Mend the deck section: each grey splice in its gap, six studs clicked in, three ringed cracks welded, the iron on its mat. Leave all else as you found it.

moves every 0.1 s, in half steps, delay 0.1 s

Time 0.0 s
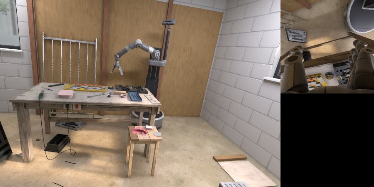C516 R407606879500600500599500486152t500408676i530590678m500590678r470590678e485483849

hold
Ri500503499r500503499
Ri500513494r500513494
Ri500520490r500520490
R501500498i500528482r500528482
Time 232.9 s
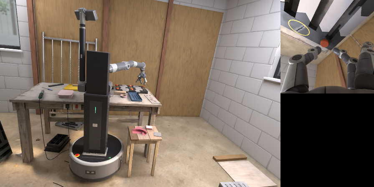C516 R517624830514597521430495571037t500469676i530614666m500529678r470622659e454554732

hold
hold
Ri500506495
hold
R491504506503502495500
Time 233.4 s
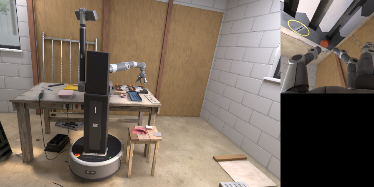C516 R517624830514597521430495571036t500469676i530617664m500529678r470624657e454555733

R481510516505502489500i500505496
R474510519504502486500i500505496
R479514520504504486500i500505496
R487522513i500503497
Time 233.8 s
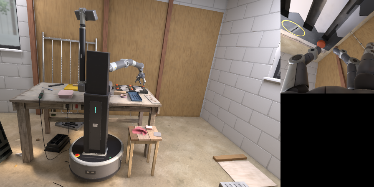C516 R514626833521595523430498572036t500469676i530622660m500529678r470624657e449546733

R492532505
R500528500501500498500
R500528500
Rt500498501
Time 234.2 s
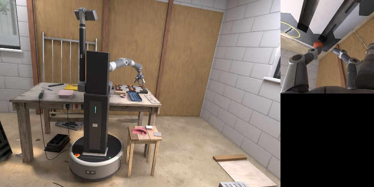C516 R513629835526594524432500573035t500470675i530624657m500529678r470624657e447544735

hold
Rt500497502
R499510502
R497490501
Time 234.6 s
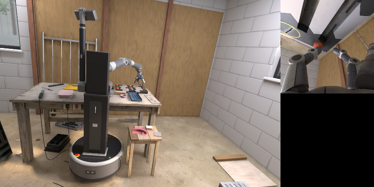C516 R512629835527593523432501573035t500470675i530625657m500529678r470624657e446544735

R476484493501502505500
R443486482501506505500
R415490474500506504500t500501500
R405496468499508506500t500501499
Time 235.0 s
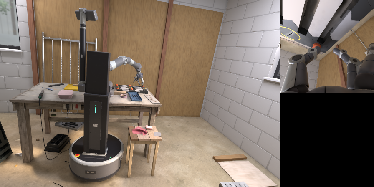C516 R506627833524594523433499574038t500467677i530625657m500529678r470624657e443535734

R403498467498510508500
R402498466496510507500
R402498466496510507500
R403498467498510508500
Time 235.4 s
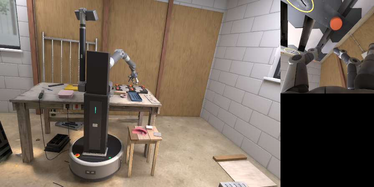C516 R485626826522595521438497579037t500468676i530625657m500529678r470624657e432518730

R403498467498508508500e445456487
R403498467496508507500e445462487
R402498468496510507500
R402500468496510507500
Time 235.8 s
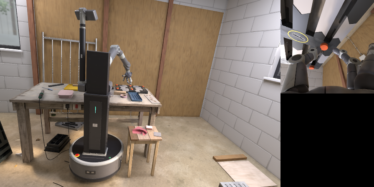C516 R463625819518597519444495583037t500468676i530625657m500529678r470624657e420508727

R403498467497508505500
R400498467497508505500
R400498467498510508500
R403500467498510508500
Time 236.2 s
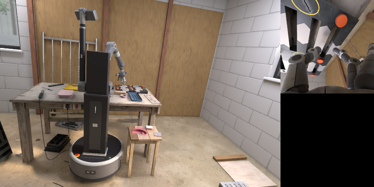C516 R441625812516597516450494587037t500468676i530625657m500529678r470624657e409501723

R405500468496510507500
R402498468496510507500
R402498468499508506500
R403498467499508506500
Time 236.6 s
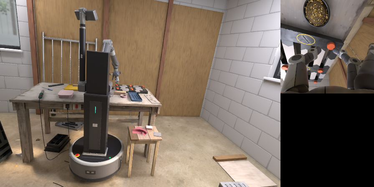C516 R419625805512598514458493590037t500468676i530625657m500529678r470624657e399496718

R403498467498510508500
R403500467496510507500
R402498468496508507500
R402498468499508506500
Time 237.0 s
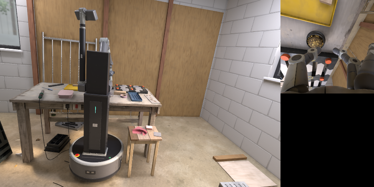C516 R398625797508599512465492593037t500468676i530625657m500529678r470624657e390493714

R403500467499508506500
R403498467498510508500
R403498467498510508500
R402498468499508506500
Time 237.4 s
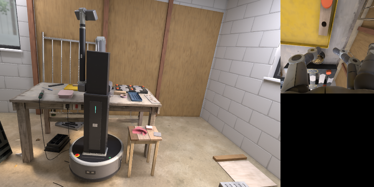C516 R376624790504599510472491596037t500468676i530625657m500529678r470624657e383491709

R400500467497508505500
R403500467497508505500
R422514474499508506500
R449534483
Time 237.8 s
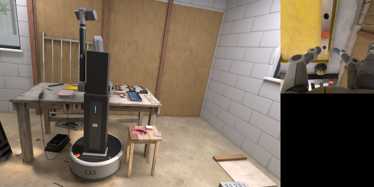C516 R354624783501600508479492597037t500468676i530625657m500529678r470624657e374491705

R476532493499502502500
R492514498
R499500497501500503500
hold
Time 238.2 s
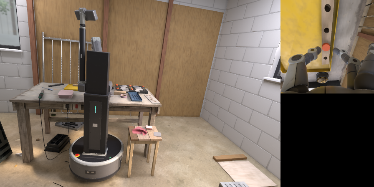C516 R346630781499600508481492598037t500468676i530625657m500529678r470624657e370493707

hold
hold
hold
hold
R502514501
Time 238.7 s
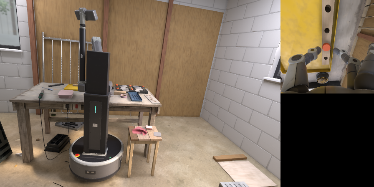C516 R347629781498600508482492598037t500468676i530625657m500529678r470624657e371493707

R503530502e488514512
R503532502
R501524498t500504500m500495500
R501512498t500505500
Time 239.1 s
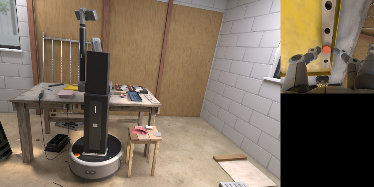C516 R347635781499600508481492598037t500468676i530625657m500529678r470624657e369495709

Rm500495500
Rt500505500m500496500
Rt500503499i500499501m500494498
Rt500510497i500494505m500483494r500497503
Rt500516494i500493506m500473489r500493506
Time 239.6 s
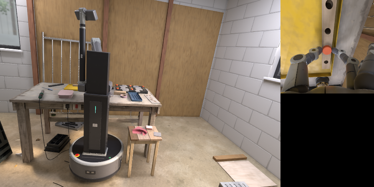C516 R347636781498600508481492598028t500472676i530624657m500524678r470624657e369496710

R502502501t500516494i500492506r500491508
R502512501t500517494i500492506r500492507
R502518501t500515495i500492506m500478492r500492506
R502508501i500492505m500477491r500492505
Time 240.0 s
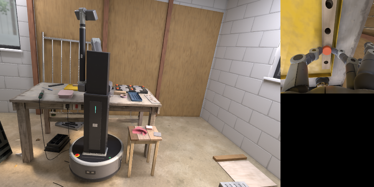C516 R347636781498600508482491598025t500474675i530615665m500522677r470615665e369496710

R502492501t500515495i500492505m500476490r500494504
R507460500i500492505m500475490r500494504
R519432500t500516495i500492505r500492504
R549434500t500515495i500492505m500476491r500494503
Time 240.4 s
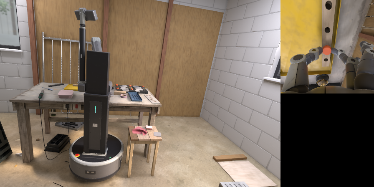C516 R348631781498600508481491598025t500474675i530606671m500522678r470607670e370494708

R581458502i500492504r500496502
R598482504m500477491r500495503
R605494501
R605498501i500497501r500496502
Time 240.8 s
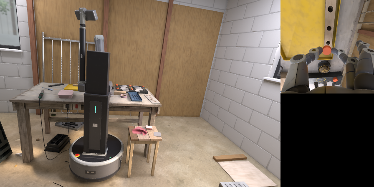C516 R366623781498600509481491598025t500474675i530597675m500522678r470600674e380487704

R607500502
R607500502
R606500504
R605500501r500498500
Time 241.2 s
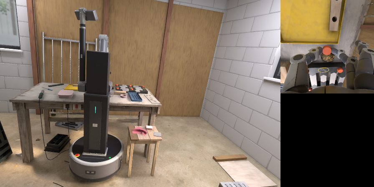C516 R390623781498600509481491598025t500474675i530595676m500522678r470597676e391485704

R605500501
R605500501
R605500501
R607500502
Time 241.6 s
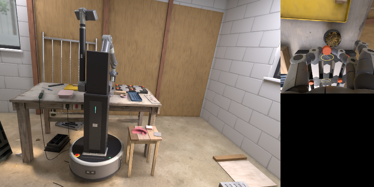C516 R413623781498600508481491598025t500474675i530594676m500522678r470595676e401485705

R606498504
R604498503
R605500501
R607500502
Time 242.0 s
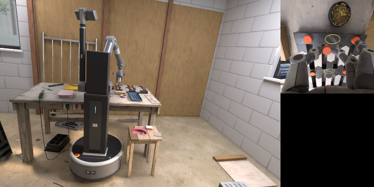C516 R436623782498600508481492598025t500474675i530594676m500522678r470595676e411487707

R605500501e539518512
R605500501e540520515
R604500503
R607500502
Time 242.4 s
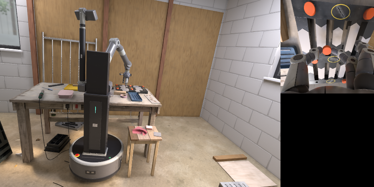C516 R460623782498600508481492598025t500474675i530594676m500522678r470595676e421491709

R607500502
R604498503
R605500501
R605500501
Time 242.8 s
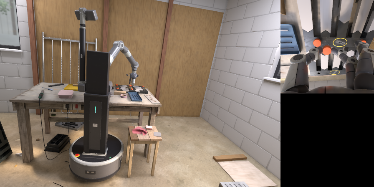C516 R483622782498600508481492598025t500474675i530594676m500522678r470595676e433497712

R605500501
R605498501
R605500501
R606500504
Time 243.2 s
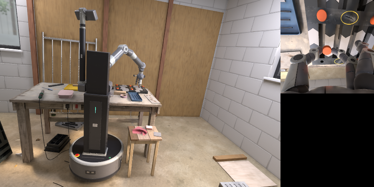C516 R507622782498600508481492598025t500474675i530594676m500522678r470595676e446506714

R601502503
R579518501
R549532500
R523524500
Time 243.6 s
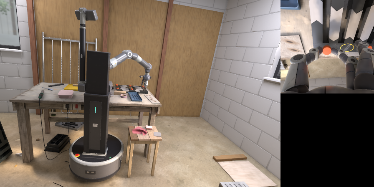C516 R526625782498600508481492598025t500474675i530594676m500522678r470595676e458519715

hold
hold
hold
hold
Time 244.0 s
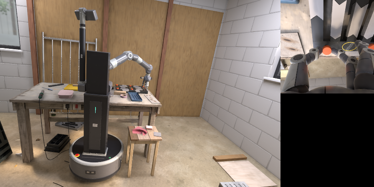C516 R528627782498600508481492598025t500474675i530594676m500522678r470595676e460522716

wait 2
R500506500
R502512501
R502516501
R500514500
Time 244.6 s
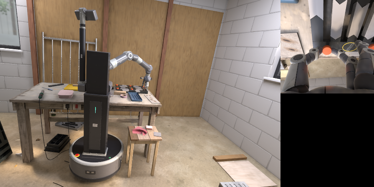C516 R528628782498600508481492598026t500473675i530594676m500522678r470595676e460523716

R498512499
R500508500
R500504500
hold
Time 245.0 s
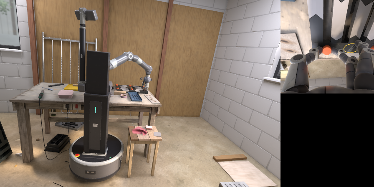C516 R528631782498600508481492598026t500473675i530594676m500522678r470595676e461524716

hold
hold
hold
R498502499
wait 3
Rt500507498m500488496
Rt500499500m500499500
Rt500498500m500501500
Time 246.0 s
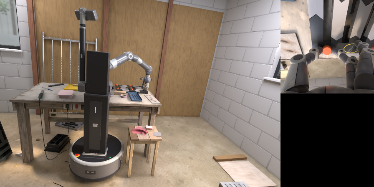C516 R528631782498600508481492598026t500473675i530594676m500523678r470595676e461524716

Rt500497500m500502500
R500500500t500496500m500503499
R500496500498500499500t500496500
R500488504492500498500t500496500
